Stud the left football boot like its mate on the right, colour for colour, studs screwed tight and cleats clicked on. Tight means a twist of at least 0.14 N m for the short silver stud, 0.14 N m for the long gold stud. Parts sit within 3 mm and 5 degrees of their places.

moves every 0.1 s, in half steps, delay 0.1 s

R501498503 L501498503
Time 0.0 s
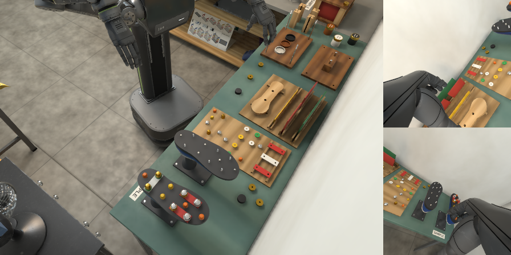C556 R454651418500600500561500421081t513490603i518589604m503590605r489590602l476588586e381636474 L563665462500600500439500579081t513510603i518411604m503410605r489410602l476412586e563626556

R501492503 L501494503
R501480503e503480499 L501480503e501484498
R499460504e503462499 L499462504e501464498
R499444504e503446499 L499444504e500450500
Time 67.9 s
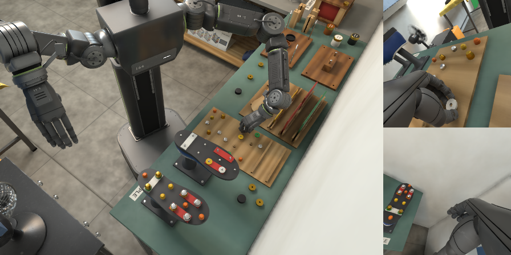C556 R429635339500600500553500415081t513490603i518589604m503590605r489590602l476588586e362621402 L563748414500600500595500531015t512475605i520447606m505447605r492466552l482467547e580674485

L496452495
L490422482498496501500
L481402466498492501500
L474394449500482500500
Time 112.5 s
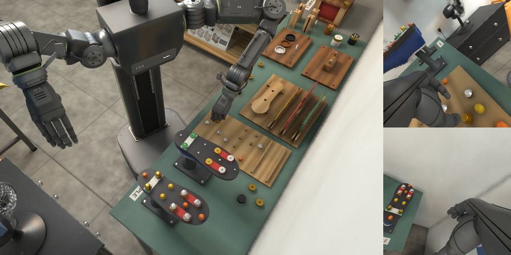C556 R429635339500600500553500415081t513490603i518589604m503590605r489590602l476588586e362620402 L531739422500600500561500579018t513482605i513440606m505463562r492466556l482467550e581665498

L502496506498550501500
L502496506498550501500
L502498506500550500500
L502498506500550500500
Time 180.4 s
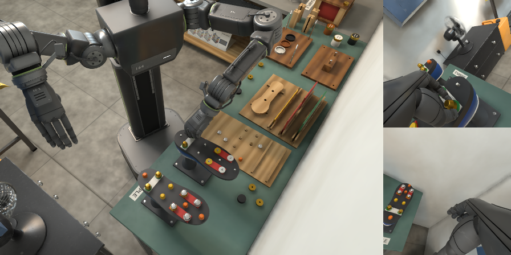C556 R429635339500600500553500415081t513490603i518589604m503590605r489590602l476588586e362620402 L505704378501600500574499567007t512475604i513448605m505462553r492466548l482466544e566646451

L501498504498386501500t501502500i500498500e470448489
L501498502498378501500t501503500i500498500
L502496499496368501500i500499500
L500494500494360500500e425466438
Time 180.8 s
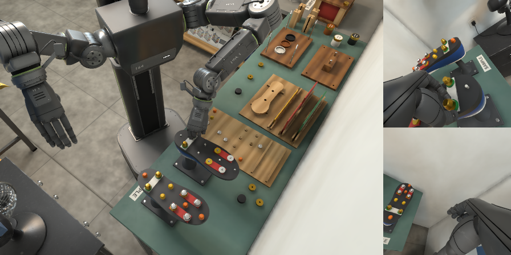C556 R429635339500600500553500415081t513490603i518589604m503590605r489590602l476588586e362620402 L505705379501600502520498598011t512477604i513444605m505462553r492466548l482466544e561634450

L498494501496356498500t500501500m500501502r500500502l500500501e399458429
L498496501497354497500i500499500m500500505e366436431
L500498503497354497500t501499500i500501500m500501508r500500507l500501506e343430438
L503496503497352497500t501495500i500505500m500500507
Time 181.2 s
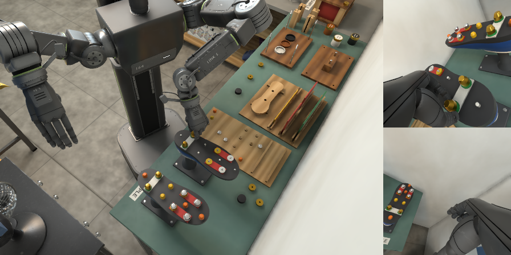C556 R429635339500600500553500415081t513490603i518589604m503590605r489590602l476588586e362620402 L505704378499600501443498582012t512478604i513443605m505463556r492466550l482466544e547628440

L501496504499354496500e359474453
L500498506500386497500t500501500i500505500e386486466
L498496504500432500500t500498500
L497496503500470500500t501493498i501506498m500500499r500500499
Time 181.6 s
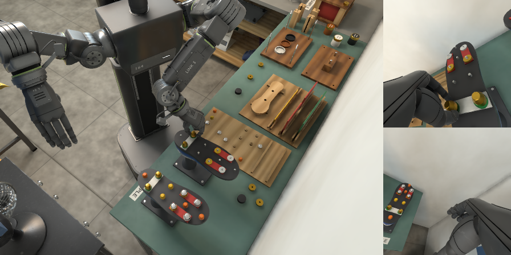C556 R429635339500600500553500415081t513490603i518589604m503590605r489590602l476588586e362620402 L505704378500600500401500517009t512477605i513448605m505463562r492466555l482467550e524621432

L498498504t501487497i502511496m500500497r500500497l500500498
Lt501485495i502514494l501500498
Lm500500497r499500498
L500498503500514500500t501486496i502514495m500500497r499500498l501499498
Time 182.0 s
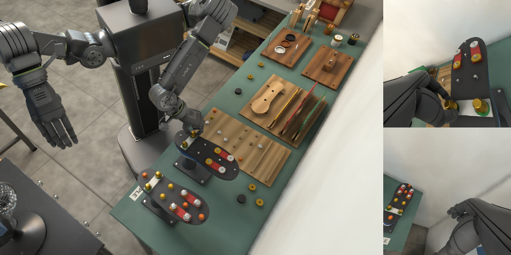C556 R429635339500600500553500415081t513490603i518589604m503590605r489590602l476588586e362620402 L505704378500600500400500504006t513474604i513449605m505463560r492466553l482467548e520621431

L501500504501556502500r500500498l500500498e556510513
L501498504500598500500m500500497r500500498l500500498
L501498504500628500500
L500498503498640501500m500500498r500500498l500500498e610504553
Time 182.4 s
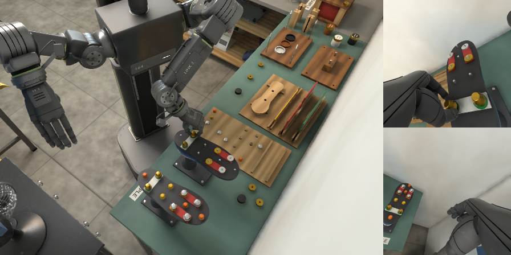C556 R429635339500600500553500415081t513490603i518589604m503590605r489590602l476588586e362620402 L505704378500600501404500529005t513474604i513449605m506463557r492466551l482467546e526621433

L498500504500644503500t500485495m500500498e639540557
L498500504498646501500
L500500503498646501500m500500498r500499498l500499499
L501498504498644501500
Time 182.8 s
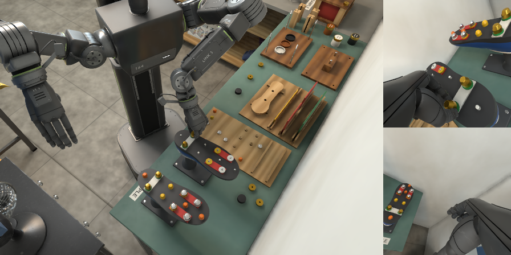C556 R429635339500600500553500415081t513490603i518589604m503590605r489590602l476588586e362620402 L505704378500600501454499589005t513474604i513449605m506463554r492466549l482467544e546624442

L501500504498634501500
L501498504497626503500
L501498502497620503500t501488496m500499499r500499499l500499499e558586518
L500498500495620504500e558632503
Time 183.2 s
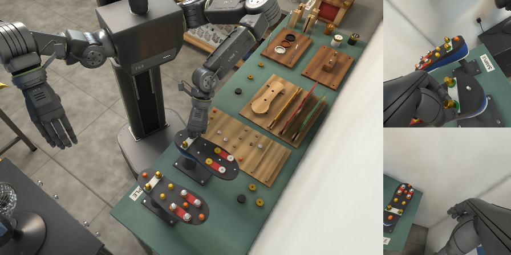C556 R429635339500600500553500415081t513490603i518589604m503590605r489590602l476588586e362620402 L505704379501600502531498595005t513473604i513448605m506463553r492465548l482466543e559631451

L501498502497606505500
L501498502497572505500
L501498502497522503500t500492498i502509497
L501498502500462500500t499499500i500502500
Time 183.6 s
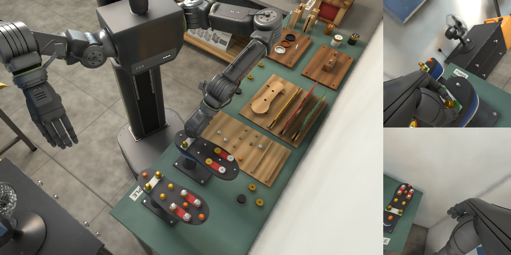C556 R429635339500600500553500415081t513490603i518589604m503590605r489590602l476588586e362620402 L505704378500600500579500562006t514474604i513449605m506462552r492464547l481465543e567649451

L501498504499416498500t499501500i500499500
L501500504500390500500t499501500i499498500e471414504
L501500504498382501500t500502500i500498500
L500498503498376501500t500502500i500499500
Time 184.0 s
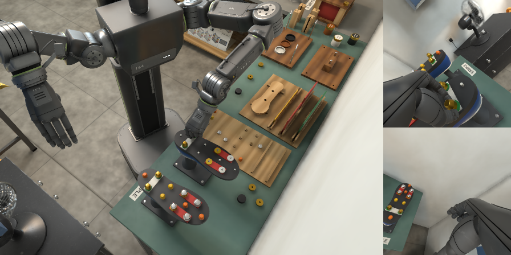C556 R429635339500600500553500415081t513490603i518589604m503590605r489590602l476588586e362620402 L505704378501600501554499584009t513476604i513446606m506462552r492464547l481465543e565640452

L500496500497366500500t500502500i500498500
L500494500496360498500i500498499e431474436
L500494500496356498500m500500501r500500501e396448429
L498496501496354498500t500501500m500501504r500501503l500501501e363426431
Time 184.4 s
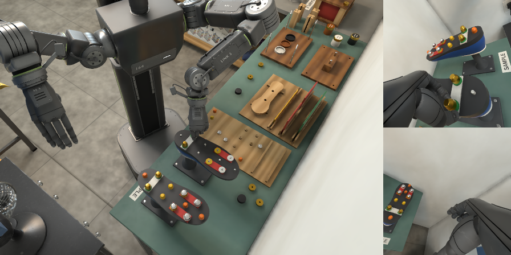C556 R429635339500600500553500415081t513490603i518589604m503590605r489590602l476588586e362620402 L505705379500600502483498599012t513477604i513444605m506462552r492464547l481465543e557634446

L500498503497354497500t500499500i500499500m500501507r500502507l500502504e341422439
L501496504499352496500t499495500i500505500m499501509r500501508l501502507
L501496504499354496500t500495500i501509500l501501506e357472451
L500496506500382497500t500499500i500506500m500500503e382482465
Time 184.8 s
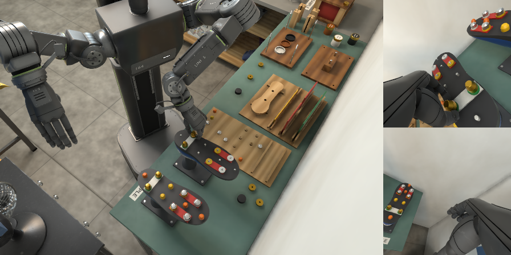C556 R429635339500600500553500415081t513490603i518589604m503590605r489590602l476588586e362620402 L505704378499600500416499554011t513477604i513443605m505463559r492466553l482467547e535623435

L498496504499428498500t501495498i500501499r499500500l500500501
L498498504500496500500t502489497i501504498m500500497r500500497l500500498e490498498
L500500503501562502500t502485495i502509496e557508514
L503498503501610502500t502488496i502510496
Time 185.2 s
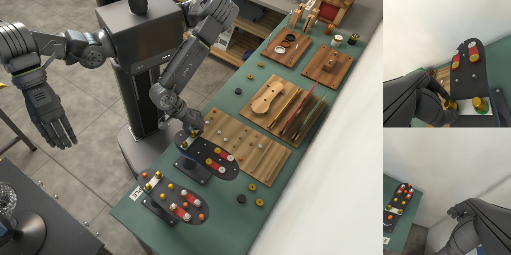C556 R429635339500600500553500415081t513490603i518589604m503590605r489590602l476588586e362620402 L505704378500600500400500509006t512474604i513447605m505463562r491466555l482467549e521621431

L503498503500634500500t501487496i502512496m500500497r500500498l501499498
L500498503498642501500t500486496i501510497r500500498e618516557
L497498503498646501500m500500497r500500498l501499498e630536562
L500498503498646501500m500500497r500500498l500500498
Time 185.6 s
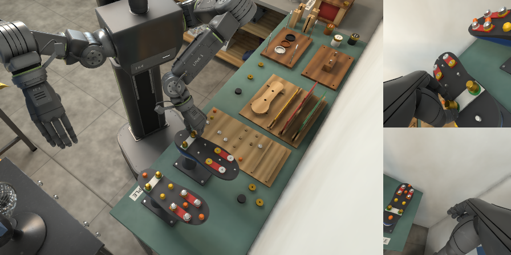C556 R429635339500600500553500415081t513490603i518589604m503590605r489590602l476588586e362620402 L505704378500600501428500569005t513474604i514449604m505463558r492466552l483466547e537621438

L501498504498646501500
L501498504498640501500i502511496m500500498r500500498l500500498e577528558
L500500503498630501500
L501498502497620503500e550548528
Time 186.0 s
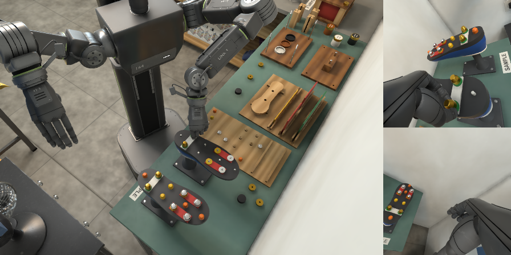C556 R429635339500600500553500415081t513490603i518589604m503590605r489590602l476588586e362620402 L505705379500600502502498600005t513473604i513447605m505463555r492466550l482466544e555627448

L499498498495616504500t500489496i502514495m500499499r500499498l500499499e564606513
L502498499495616504500e561648497
L501498502497596505500
L501498502497562505500i502510497m500500499
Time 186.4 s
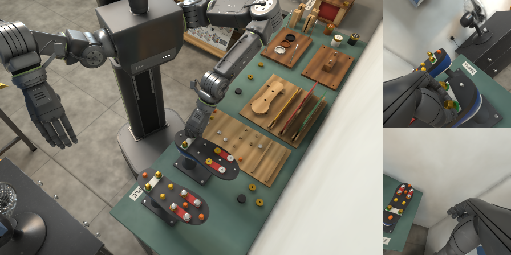C556 R429635339500600500553500415081t513490603i518589604m503590605r489590602l476588586e362620402 L505704378502600501564498577006t512474604i513449604m505462553r492465547l482465543e564640451

L501498502500504503500t500494499i501505499
L501498502500448500500t499500500i500501500m500500501e487440509
L500498503500408500500t499501500i499499500m500500501
L500500506500392500500t500502500i500499500e467410502
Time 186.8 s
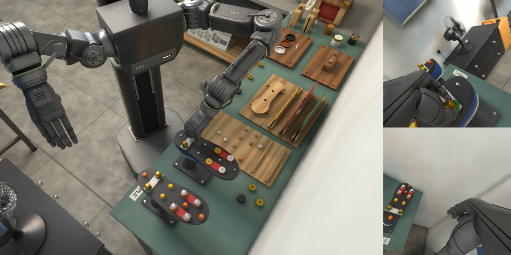C556 R429635339500600500553500415081t513490603i518589604m503590605r489590602l476588586e362620402 L505704378501600500574499567007t512474604i513448605m505462553r492465547l482465543e566646451

L501498504498386501500t500502500i500498500e470448489
L501496502498378501500
L502496499496368501500i500500499
L500494500494360500500i500501499e427470437
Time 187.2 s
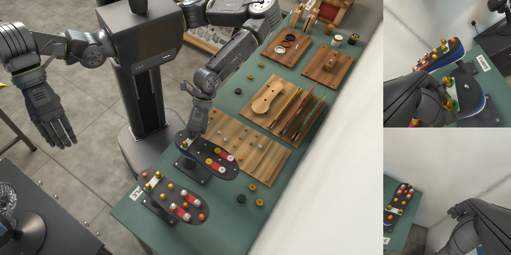C556 R429635339500600500553500415081t513490603i518589604m503590605r489590602l476588586e362620402 L505705379501600502520498598011t512477604i513444605m505462553r492465547l482465543e561635450

L500496500496356498500e403462428
L498496501497354497500e368438430
L500496503497354497500t501499500i500497501m500501506r500501505l500502505e344430436
L501496504499352496500t501495500i500502501m500501509r500501508l500502507e352454443
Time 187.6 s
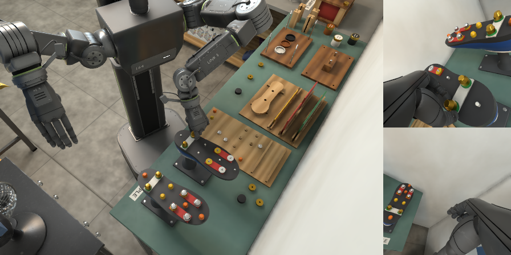C556 R429635339500600500553500415081t513490603i518589604m503590605r489590602l476588586e362620402 L505705378499600501443498582010t512477604i513445604m505462553r492465547l482465543e547628440

L501496504499354496500i501507501e353470453
L498496504499386498500t501498499i500501500e385484468
L497496503499432498500t502494498i500501499m500499500r499500500
Lt502488497i501506497m500500497r500500498l501500498
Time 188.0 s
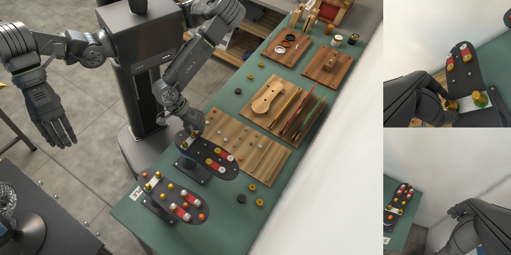C556 R429635339500600500553500415081t513490603i518589604m503590605r489590602l476588586e362620402 L505704379500600500401500517008t511476605i513448605m505464562r492466555l482467550e524621432

L500498503t502486496i501510496
Lm500500497r500500498
Lt502486496i501510497m500500497r500500498l500500498
L503498503501514502500r500500498
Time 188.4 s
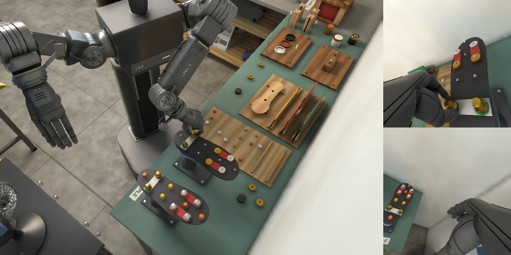C556 R429635339500600500553500415081t513490603i518589604m503590605r489590602l476588586e362620402 L505704378500600500400500504005t512473604i513448604m505463559r492466553l483467548e520621431

L503500503501554502500m500500497r500500498l500500498e556510510
L503500503500598500500r500500498l501499498
L503498503498628501500
L501498502498640501500m500500498r500500498l500499498e608502555
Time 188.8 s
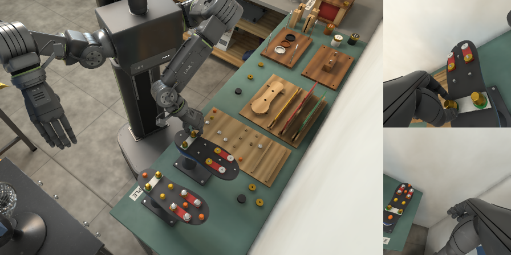C556 R429635339500600500553500415081t513490603i518589604m503590605r489590602l476588586e362620402 L505704378500600501404500528005t513473604i513448604m506463556r492466550l482467545e526621433

L500500503500644500500e635538558
L500500503500646500500
L500500503498646501500t500485495m500499499r499499499l500499499
L500500503498644501500
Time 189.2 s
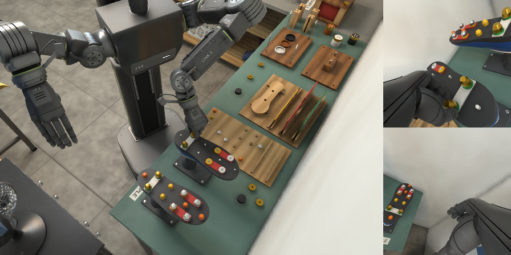C556 R429635339500600500553500415081t513490603i518589604m503590605r489590602l476588586e362620402 L505704378500600501454499589005t513473604i513448604m506463554r492466549l482466544e546624442

L500500503498636501500
L500498503497628503500
L500498500495622504500t500488496i502512496r500499499e560584520
L502498499495620504500e559632504
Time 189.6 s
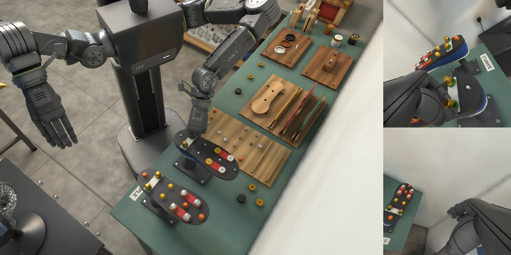C556 R429635339500600500553500415081t513490603i518589604m503590605r489590602l476588586e362620402 L505705379501600503530497595005t513472604i513447605m506462553r491465548l482465543e559631451

L502498499497606505500
L501498502497572505500
L500498503498524504500t500492497i501506498
L500498503498464501500t499499500i500501500
